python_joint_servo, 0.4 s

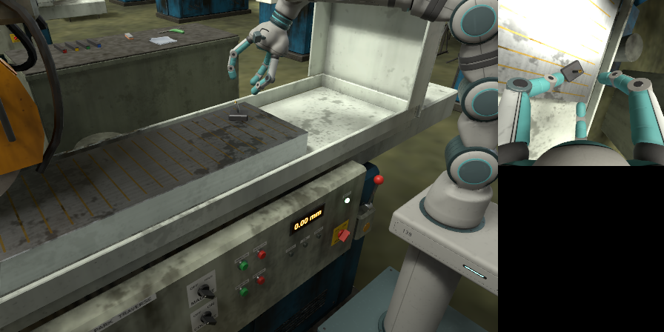R joints 60 8 3 79 12 65 35, 323 -564 1213, 37 -28 -88, -19 -96 23, 73, tips 0 -46 179, 40 23 179, -40 23 179. Camera 998 258 1584, -54 -65 -54, -77 64 0
arm.servo_j([1.054, 0.133, 0.054, 1.375, 0.203, 1.132, 0.612])
arm.gripper.move(0.073)
arm.move_thumb(0.000, -0.046, 0.179)
arm.move_index(0.040, 0.023, 0.179)
arm.move_middle(-0.040, 0.023, 0.179)

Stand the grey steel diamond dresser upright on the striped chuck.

arm.servo_j([1.029, 0.136, 0.074, 1.400, 0.183, 1.076, 0.657])
arm.move_thumb(0.000, -0.047, 0.179)
arm.move_index(0.040, 0.024, 0.179)
